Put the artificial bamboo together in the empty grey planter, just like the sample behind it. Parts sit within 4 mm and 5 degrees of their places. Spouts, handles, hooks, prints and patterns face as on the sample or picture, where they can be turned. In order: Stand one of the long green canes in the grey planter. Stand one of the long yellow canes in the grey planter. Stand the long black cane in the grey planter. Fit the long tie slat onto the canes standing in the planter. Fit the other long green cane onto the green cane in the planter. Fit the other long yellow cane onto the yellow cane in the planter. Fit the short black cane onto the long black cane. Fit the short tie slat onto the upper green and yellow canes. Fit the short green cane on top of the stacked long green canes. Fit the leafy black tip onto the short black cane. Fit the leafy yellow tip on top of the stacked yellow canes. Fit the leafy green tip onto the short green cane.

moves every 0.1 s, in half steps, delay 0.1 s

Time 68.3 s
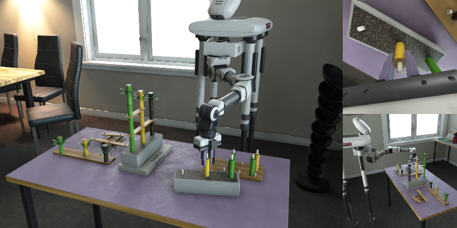C521 R537661527500600500584500554022e590595599

R500502500
hold
hold
hold
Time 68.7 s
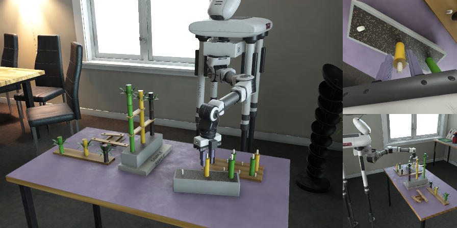C521 R537661527500600500584500554039e591594600

hold
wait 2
R500490500
R500476500
R500452500
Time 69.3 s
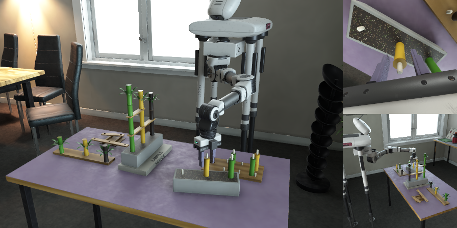C521 R537661527500600500584500554046e591594600

R501434502
R502430508
R506440520
R514460545
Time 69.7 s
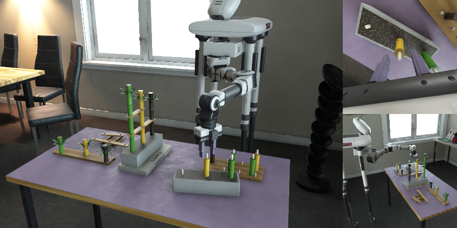C521 R537649528500600500584501554046e592588600

R520478571
R524496591
R526508599
R528518603
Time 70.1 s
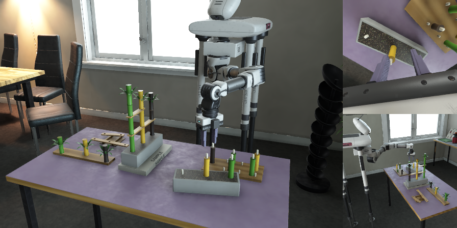C521 R540643541500600499584501554046e605583605

R526522604
R526528604
R525532602
R523536589
